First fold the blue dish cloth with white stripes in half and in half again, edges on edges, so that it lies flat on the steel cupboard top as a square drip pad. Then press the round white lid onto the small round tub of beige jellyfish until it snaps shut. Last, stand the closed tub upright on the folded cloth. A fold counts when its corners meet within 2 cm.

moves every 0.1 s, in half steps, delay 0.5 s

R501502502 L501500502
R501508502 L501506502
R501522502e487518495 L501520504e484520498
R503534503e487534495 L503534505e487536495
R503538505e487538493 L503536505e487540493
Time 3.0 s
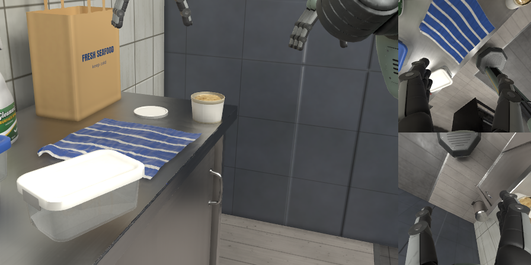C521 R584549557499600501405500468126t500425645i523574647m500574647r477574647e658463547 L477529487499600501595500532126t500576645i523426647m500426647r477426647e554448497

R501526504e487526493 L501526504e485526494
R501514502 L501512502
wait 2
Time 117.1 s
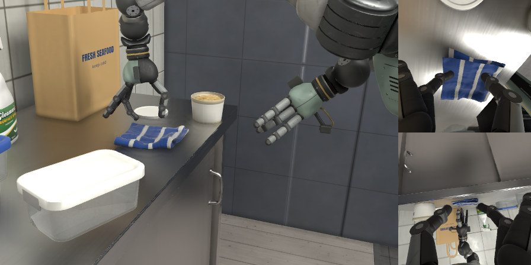C521 R542591504423562515475492403050t500466645i523603629m500533647r477603629e650568549 L467597535513599491599487502047t500539645i523397629m500475647r477397629e521493510

L494502507495472503500t500498500i500500499m500501500r500500501
L494502509495472503500t500495499m500499500e474520488
L494502507495472503500t500495499i500500499m500504499r500501501
L495504505493472502500t500499500m500498500r500501500
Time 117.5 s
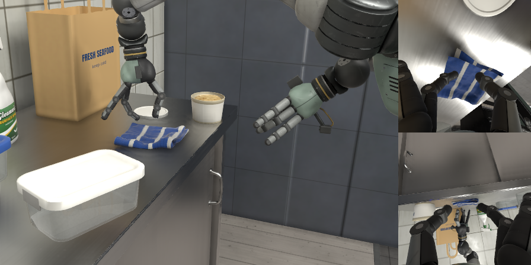C521 R542592504423562515475492403050t500466645i523603629m500533647r477603629e650568549 L465597536514599490596489524029t500527646i523397629m500481647r477397629e519496510

L496504507493472502500t500498500i500498498r500499499
L494504507495472503500i500498498m500497501r500497497e475518486
L494502507495472503500t500499500r500497497e475520486
L494502507493472502500i500498498r500496497
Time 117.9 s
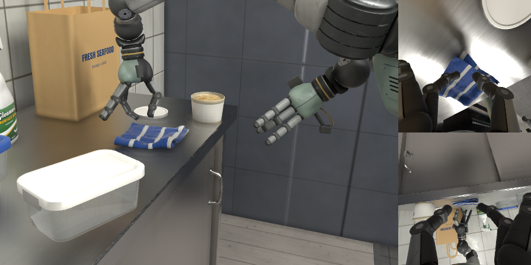C521 R542592504423562515475492403050t500466645i523603629m500533647r477603629e650568549 L463597537514598489589492545023t500523645i523400632m500483646r477398630e516498508

L494504507493472504500
L494504507495474505500r500498498
L496502507495476503500
L499502506496482501500
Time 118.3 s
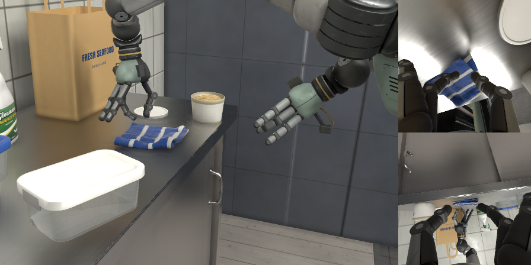C521 R542591504423562515475492403050t500466645i523603629m500533647r477603629e650568549 L462598538515598488577496564021t500520645i523403634m500482646r477400631e513500506

L500502502498488501500
L501502502500494502500
hold
hold
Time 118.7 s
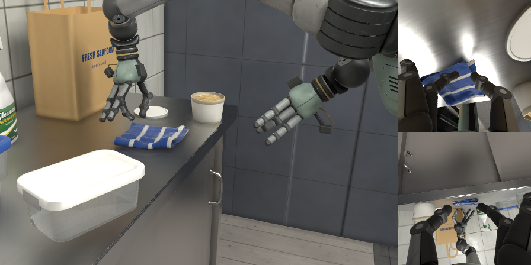C521 R542592504423562515475492403050t500466645i523603629m500533647r477603629e650568549 L460598539515598487562501578022t500520645i523405635m500481647r477397629e511501504

hold
L501514502498494501500
L501528502495486505500
L502534500495490503500
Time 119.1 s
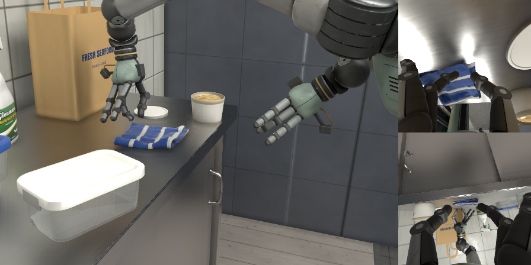C521 R542592504423562515475492403050t500466645i523603629m500533647r477603629e650568549 L460598540516598487556502583022t500520645i523405635m500481647r477398629e510501504

L503530503498496501500
L501518502
hold
L502506500
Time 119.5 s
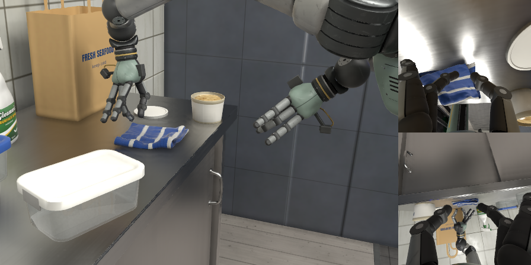C521 R542592504423562515475492403050t500466645i523603629m500533647r477603629e650568549 L460600540515598486553504585022t500520645i523405635m500481647r477398629e510503505

Lt500501501
hold
hold
hold
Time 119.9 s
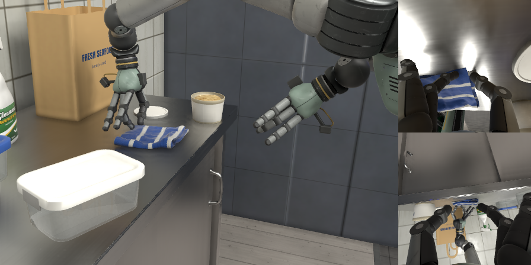C521 R542591504423562515475492403050t500466645i523603629m500533647r477603629e650568549 L460605540515598485550505587021t500520644i523405635m500481647r477398629e510505505

Lt500502501
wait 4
L502506499502500499500t500503502
L500508498510500494500
L500508498510500492500
hold
Lt500503501
L504506501500500500500
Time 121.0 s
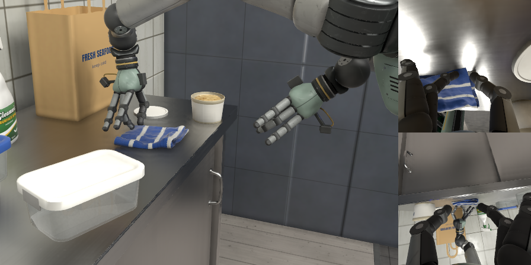C521 R542592504423562515475492403050t500466645i523603629m500533647r477603629e650568549 L460605540515598486550505587020t500519644i523405635m500481647r477398629e510505505

hold
hold
L504506501500500502500
L506508499508500510500t500503500
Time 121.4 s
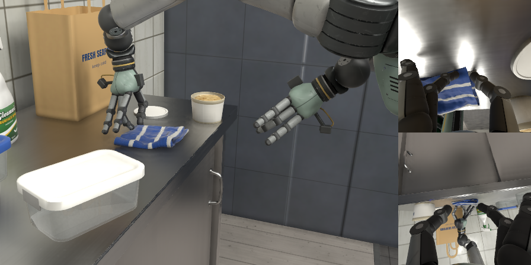C521 R542592504423562515475492403050t500466645i523603629m500533647r477603629e650568549 L459605539519598492550498587021t500520645i523405635m500482647r477398629e507505503

L506508499515500516500m500499500
L504508499509500513500
hold
Lt500501500
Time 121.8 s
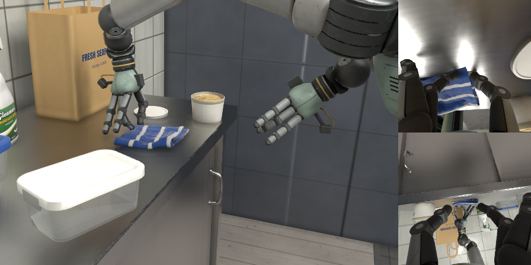C521 R542592504423562515475492403050t500466645i523603629m500533647r477603629e650568549 L459605539518598492550498587021t500520645i523405635m500482647r477398629e508504503

L502508500m500498501
Lt500499500i500493494m500499501
Lt500495499i500494495m500504499r500502502
Lt500491497i500498498m500510497r500506505
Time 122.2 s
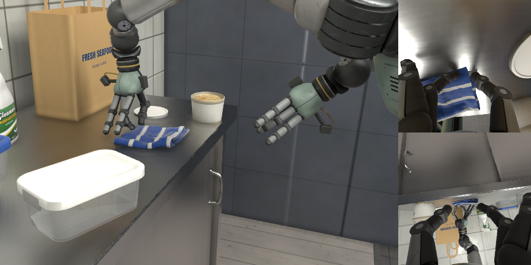C521 R543591504423562515475492403050t500466645i523603629m500533647r477603629e650568549 L460605539510599499550496586022t500522645i523405635m500483646r477398629e515499508

L502508500t500490497i500503503m500512496
Lt500494498i500506504m500507498r500506505
L501506502t500491498i500504503m500511496r500506505
L505506505t500489496i500505504m500514494r500507505
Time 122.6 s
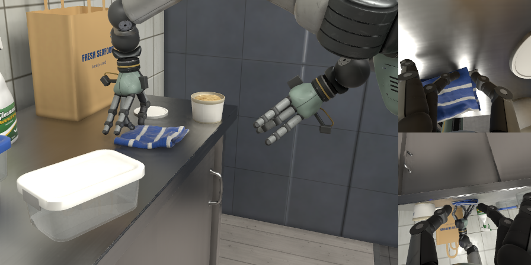C521 R542592504423562515475492403050t500466645i523603629m500533647r477603629e650568549 L460605539510599499550496586021t500522645i523403634m500483646r477398629e516499508

L505508505i500507504r500506505
L507508506t500490496i500504502m500514493
L507508506r500505503
hold
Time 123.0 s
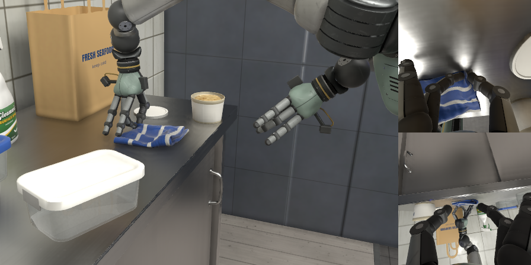C521 R542592504423562515475492403050t500466645i523603629m500533647r477603629e650568549 L460606539510599499550496586003t500513642i523407637m500493643r477404635e515499508

hold
L503510503m500515493r500504502
hold
Lr500504502
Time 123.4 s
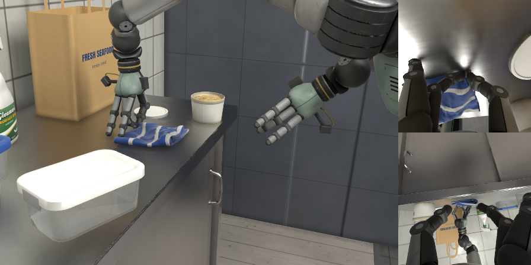C521 R542591504423562515475492403050t500466645i523603629m500533647r477603629e650568549 L460606540510600499550496587000t500511642i523414642m500494643r477410640e516500509

Lr500504502
hold
Lr500504502
L501500502500500500500
L503494505
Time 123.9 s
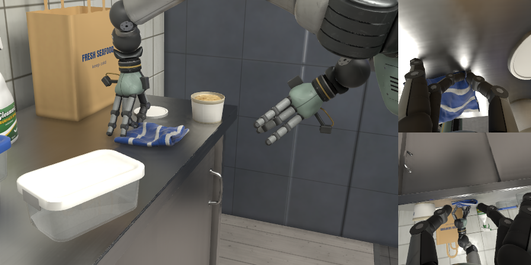C521 R542591504423562515475492403050t500466645i523603629m500533647r477603629e650568549 L460606540510600499550496587000t500511642i523414642m500494643r477416642e516500509

L504488507r500503501
L506484508t500489496e495502497
L505484505r500502501e494508499
L503492503m500515493
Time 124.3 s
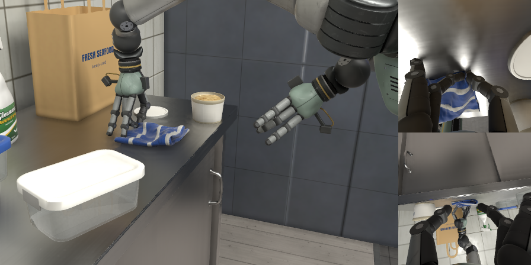C521 R542592504423562515475492403050t500466645i523603629m500533647r477603629e650568549 L460605540510600499550496587000t500511642i523414642m500494643r477417643e516500509

Lt500489495m500516492
Lr500501500
hold
L501500502i500495497m500516493
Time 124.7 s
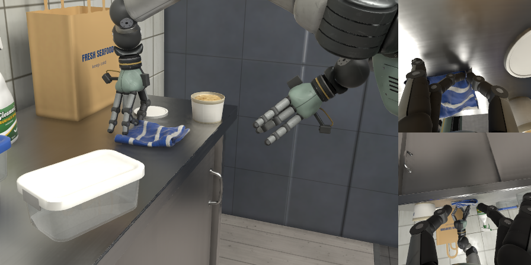C521 R542592504423562515475492403050t500466645i523603629m500533647r477603629e650568549 L461603541510600499550496587000t500511643i523416643m500494643r477421645e517499510

L502500507t500497498i500493495m500506497r500492496
L504498509t500511501i500487491m500488502r500483491
L506498510t500520502i500483487m500477503r500481489e490514498
L505496512t500520502m500476503r500485490e492518500
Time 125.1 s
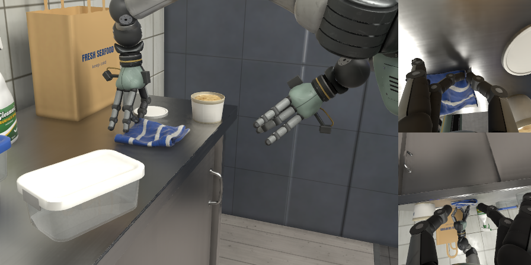C521 R542592504423562515475492403050t500466645i523603629m500533647r477603629e650568549 L461602541510600499550496587000t500511643i523416643m500493643r477422645e517499510

L505496512i500492493r500491493e490516498
L505494512t500507500m500494500r500495495e489512495
L504490509m500498500r500496497e489510495
L503488511t500501500r500497497e489506493
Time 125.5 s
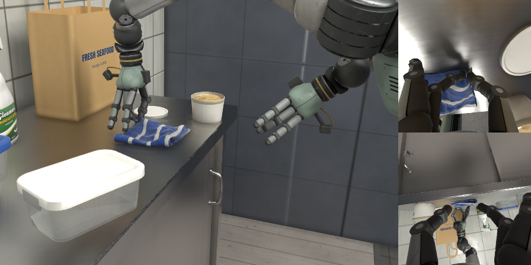C521 R542592504423562515475492403050t500466645i523603629m500533647r477603629e650568549 L461602542510600499550496587009t500515643i523409639m500489644r477411639e518499510

L504488509r500497497e488502491
L504486507e488500491
L503486503
L501488502
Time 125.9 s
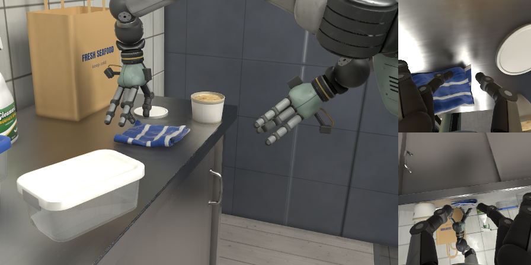C521 R542592504423562515475492403050t500466645i523603629m500533647r477603629e650568549 L462600544510600499550496587045t500532645i523398630m500470646r477400632e518501511

L501492502
L504496501
hold
L501500502
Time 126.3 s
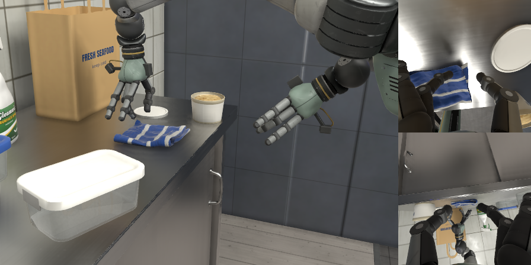C521 R542592504423562515475492403050t500466645i523603629m500533647r477603629e650568549 L462597546510600499550496587045t500532645i523398629m500470646r477397629e518499511

hold
hold
hold
L504502501500502500500
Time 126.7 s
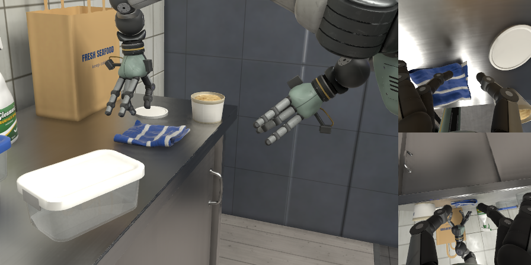C521 R542592504423562515475492403050t500466645i523603629m500533647r477603629e650568549 L462595546510600499550496587045t500532645i523398629m500470646r477397629e519498510

L503504497501510502500t500496500m500503500
L502508490501520504500t500493500m500507500
L505508489501524504500t500490500m500510500
L504508491501522504500t500498500m500503500r500501501
L504512499500514502500t500493498i500503503m500510497r500504503
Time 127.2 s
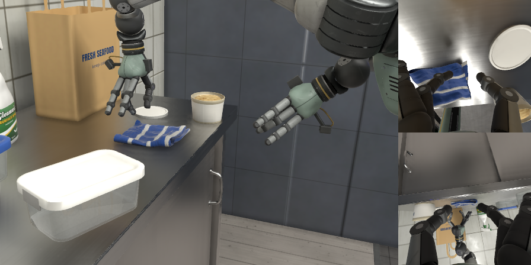C521 R542592504423562515475492403050t500466645i523603629m500533647r477603629e650568549 L462595546510600499550496586045t500532645i523398629m500470646r477397629e518498510

L506516510t500498500i500499500m500502500r500500501
L505516514t500499500m500500501
L505514514t500495499i500501501m500507498r500501501
L507512514t500500501i500499499m500500501r500499499
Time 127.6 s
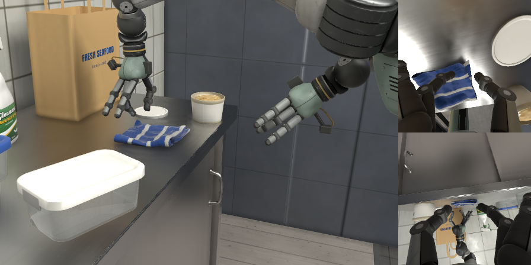C521 R542592504423562515475492403050t500466645i523603629m500533647r477603629e650568549 L462596543507600499562497578031t500525645i523398629m500477646r477397629e523499514

L507512514i500499499m500500501
L506514516t500495499i500501500m500508498r500501501
L506518516t500499500i500499499m500499500r500499499
L505518512t500499500i500497497
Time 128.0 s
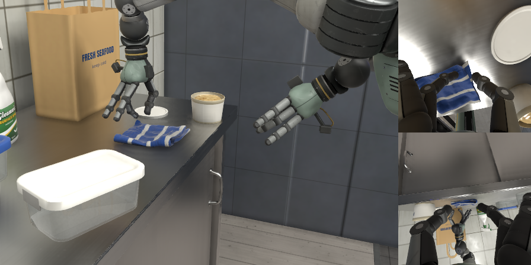C521 R542592504423562515475492403050t500466645i523603629m500533647r477603629e650568549 L463599545507600498565497576026t500523644i523398630m500480646r477398630e523501514

L504514507i500497498
L503506505i500496496
Li500498498
hold
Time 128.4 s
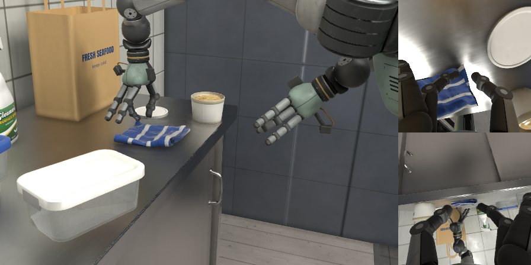C521 R542592504423562515475492403050t500466645i523603629m500533647r477603629e650568549 L464602548506600498565497576017t500520644i523401632m500486645r477399630e522504515

L501502502
hold
hold
L502504500
